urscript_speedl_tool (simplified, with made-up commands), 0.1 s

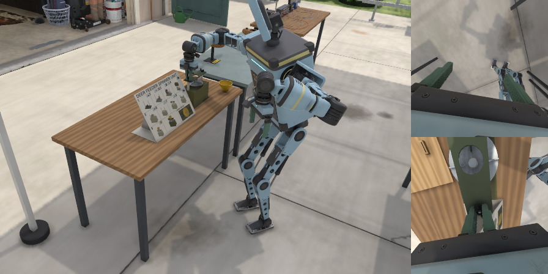R -63 927 2080, 0 100 1, 91 0 -42, 13. L 263 753 1220, 0 100 0, -34 0 94, 110. Base. Camera 1134, 3 55 83, 100 -5 0

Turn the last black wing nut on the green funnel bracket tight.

right: speedl(in_tool([0.000, 0.000, 0.000, 0.00, 0.00, 0.00]), a=5)
right: rq_move(252)
left: speedl(in_tool([0.000, 0.000, 0.000, 0.00, 0.00, 0.00]), a=5)
left: rq_move(0)
set_base([0.000, 0.000, 0.00])
